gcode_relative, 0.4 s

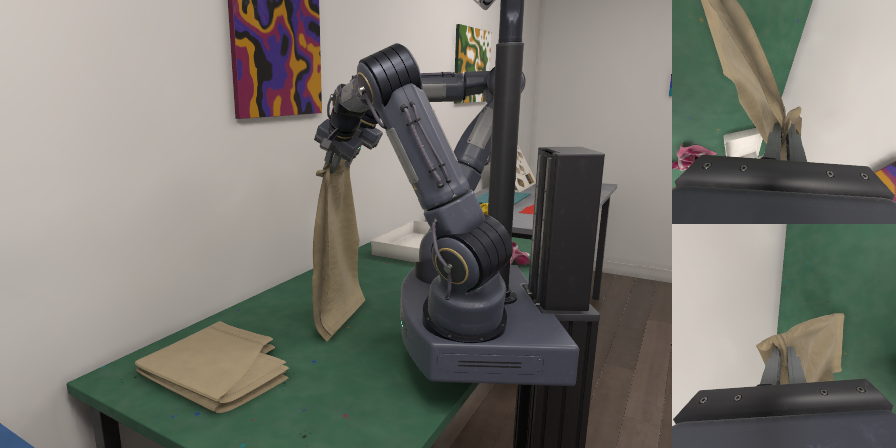R 327 -365 1232, 45 -23 -86, -83 24 -50, 9. L 360 -259 1228, 29 -57 -77, 83 -24 50, 7. Base. Camera 210 1107 1416, 10 -97 -24, -100 -10 -2

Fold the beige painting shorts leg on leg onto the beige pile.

T1 G91 G1 X18.2 Y15.9 Z32.6 A-1.1 B-2.1 C4.7 S6.0
T2 G91 G1 X8.4 Y18.7 Z32.0 A-0.6 B-1.7 C5.0 S6.3
